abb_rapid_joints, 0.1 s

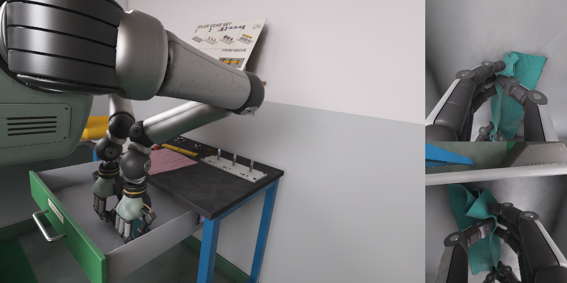R joints 86 7 -126 126 -61 -23 23, 269 -51 697, 0 0 -100, -100 -1 0, 2, tips 0 -12 144, 23 -2 144, 0 8 148, -23 1 145. L joints 84 17 -126 129 -64 -28 17, 271 100 695, 1 1 -100, 100 -1 1, 1, tips 0 11 144, 23 4 144, 0 -7 148, -23 -2 145. Torso joints 665. Base. Camera -30 -536 1153, 76 60 -25, 64 -76 11
T_ROB_R: MoveAbsJ [86.2,7.2,-125.9,125.5,-61.0,-23.4,23.0], vmax, fine, tool0;
T_ROB_R: g_MoveTo 1.6;
T_ROB_R: Set_thumb [0.0,-11.8,144.1];
T_ROB_R: Set_index [23.0,-1.8,144.3];
T_ROB_R: Set_middle [0.0,7.5,147.7];
T_ROB_R: Set_ring [-23.0,0.8,145.4];
T_ROB_L: MoveAbsJ [83.7,17.4,-125.6,129.4,-63.9,-28.0,16.9], vmax, fine, tool0;
T_ROB_L: g_MoveTo 0.8;
T_ROB_L: Set_thumb [0.0,11.1,144.3];
T_ROB_L: Set_index [23.0,4.2,144.4];
T_ROB_L: Set_middle [0.0,-7.5,147.6];
T_ROB_L: Set_ring [-23.0,-1.7,145.0];
Set_torso [665.4];
Set_base [0.0,0.0,0.0];

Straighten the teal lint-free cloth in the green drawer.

T_ROB_R: MoveAbsJ [86.3,7.3,-125.9,125.6,-61.0,-23.4,23.0], vmax, fine, tool0;
T_ROB_R: g_MoveTo 34.4;
T_ROB_R: Set_thumb [0.0,-33.8,145.1];
T_ROB_R: Set_index [23.0,25.2,146.3];
T_ROB_R: Set_middle [0.0,25.5,146.7];
T_ROB_R: Set_ring [-23.0,26.8,146.4];
T_ROB_L: MoveAbsJ [83.7,17.4,-125.6,129.5,-63.9,-28.0,17.0], vmax, fine, tool0;
T_ROB_L: g_MoveTo 34.0;
T_ROB_L: Set_thumb [0.0,33.1,145.3];
T_ROB_L: Set_index [23.0,-31.8,146.4];
T_ROB_L: Set_middle [0.0,-25.5,146.6];
T_ROB_L: Set_ring [-23.0,-28.7,147.0];
Set_base [0.2,-0.1,0.0];
